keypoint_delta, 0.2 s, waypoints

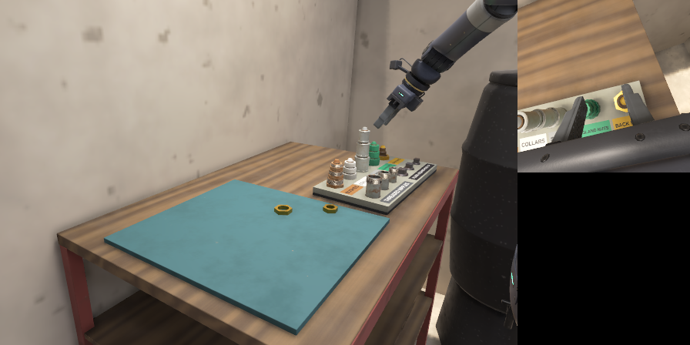R 356 209 1061, -45 82 34, 61 0 80, 49. Base. Camera 1168, 0 32 95, 100 0 0

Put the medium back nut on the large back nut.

R472470473500501489494502493 B500500500
